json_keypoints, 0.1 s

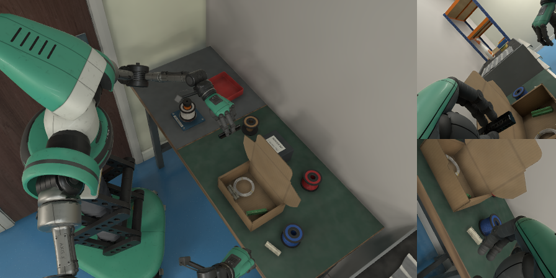R 533 -393 138, 27 -4 -96, 56 82 13, 27, tips 15 25 124, 24 68 125, 6 68 125, -10 40 66, -22 39 60. L 523 64 218, 36 -42 -83, -44 71 -55, 12, tips 15 -33 124, 24 -59 125, 6 -60 125, -10 -43 56, -22 -42 51. Base. Camera 415 -707 1235, 3 59 -81, 100 -4 1
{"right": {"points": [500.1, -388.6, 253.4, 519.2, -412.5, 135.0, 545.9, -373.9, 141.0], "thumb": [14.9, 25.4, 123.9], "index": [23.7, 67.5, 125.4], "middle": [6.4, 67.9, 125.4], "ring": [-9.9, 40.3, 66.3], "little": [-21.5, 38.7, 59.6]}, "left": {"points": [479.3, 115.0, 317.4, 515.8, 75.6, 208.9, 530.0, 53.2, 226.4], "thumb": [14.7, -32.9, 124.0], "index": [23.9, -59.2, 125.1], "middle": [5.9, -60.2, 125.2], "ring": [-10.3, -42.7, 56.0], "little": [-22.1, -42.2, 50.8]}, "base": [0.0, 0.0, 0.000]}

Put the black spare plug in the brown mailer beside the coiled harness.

{"right": {"points": [500.1, -389.0, 253.3, 519.4, -412.5, 134.9, 545.7, -374.3, 140.9], "thumb": [15.1, 24.7, 123.8], "middle": [6.4, 68.1, 125.4], "little": [-21.3, 38.7, 59.6]}, "left": {"points": [497.1, 54.8, 305.2, 533.7, 22.6, 195.1, 542.5, 7.2, 204.4], "thumb": [15.0, -44.9, 120.1], "index": [22.4, -54.0, 123.0], "middle": [5.5, -53.9, 122.5], "ring": [-10.4, -43.0, 56.0], "little": [-21.6, -41.8, 50.9]}}
